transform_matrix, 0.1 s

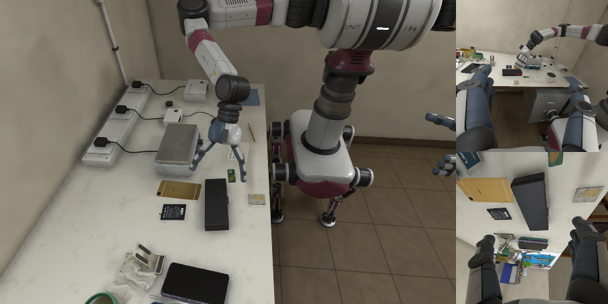R 538 -464 131, 47 -13 -87, 2 99 -13, 126, tips 0 -75 145, 23 74 147, 0 74 147, -23 74 147. L 559 49 305, -22 -97 -10, -97 21 12, 126, tips 0 76 145, 23 -74 147, 0 -74 147, -23 -74 147. Camera 1028 -404 701, -70 -5 -71, -7 100 1
right matrix: -0.884 0.024 0.467 0.538 -0.042 0.991 -0.130 -0.464 -0.466 -0.135 -0.875 0.131; gripper: 0.126; thumb: 0.000 -0.075 0.145; index: 0.023 0.074 0.147; middle: 0.000 0.074 0.147; ring: -0.023 0.074 0.147
left matrix: 0.094 -0.970 -0.223 0.559 -0.119 0.211 -0.970 0.049 0.988 0.118 -0.095 0.305; gripper: 0.126; thumb: 0.000 0.076 0.145; index: 0.023 -0.074 0.147; middle: 0.000 -0.074 0.147; ring: -0.023 -0.074 0.147

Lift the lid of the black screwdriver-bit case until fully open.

right matrix: -0.882 -0.111 0.458 0.540 -0.215 0.959 -0.182 -0.465 -0.419 -0.259 -0.870 0.117
left matrix: 0.094 -0.970 -0.224 0.558 -0.118 0.212 -0.970 0.049 0.989 0.118 -0.095 0.305
